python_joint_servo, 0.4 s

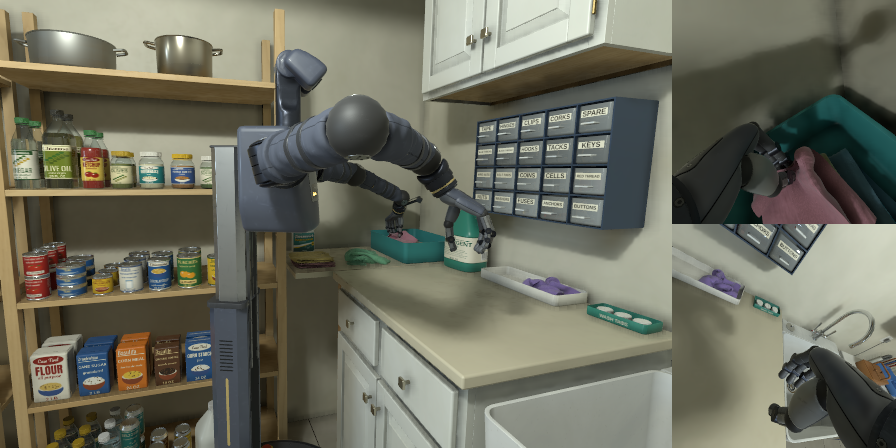R joints 104 57 -104 126 59 -71 76, 502 -195 1122, 0 0 -100, 100 1 0, 39, tips 15 20 124, 21 74 125, 4 74 125, -13 74 122, -28 76 109. L joints 81 67 -119 31 80 -56 95, 421 838 980, 13 6 -99, 40 -92 0, 0, tips 15 -34 125, 20 -50 125, 4 -48 126, -13 -48 121, -27 -49 109. Torso joints 806. Base. Camera 288 -1078 1286, -9 99 -13, 100 10 1
right.servo_j([1.821, 0.987, -1.824, 2.194, 1.034, -1.243, 1.320])
right.gripper.move(0.039)
right.move_thumb(0.015, 0.020, 0.124)
right.move_index(0.021, 0.074, 0.125)
right.move_middle(0.004, 0.074, 0.125)
right.move_ring(-0.013, 0.074, 0.122)
right.move_little(-0.028, 0.076, 0.109)
left.servo_j([1.415, 1.167, -2.076, 0.549, 1.402, -0.982, 1.667])
left.gripper.move(0.000)
left.move_thumb(0.015, -0.034, 0.125)
left.move_index(0.020, -0.050, 0.125)
left.move_middle(0.004, -0.048, 0.126)
left.move_ring(-0.013, -0.048, 0.121)
left.move_little(-0.027, -0.049, 0.109)
torso.move(0.806)
base.move(0.000, 0.000, 0.000)

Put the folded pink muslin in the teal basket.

left.gripper.move(0.026)
left.move_thumb(0.015, -0.024, 0.125)
left.move_index(0.021, -0.069, 0.125)
left.move_middle(0.004, -0.069, 0.126)
left.move_ring(-0.013, -0.070, 0.122)
left.move_little(-0.027, -0.067, 0.109)
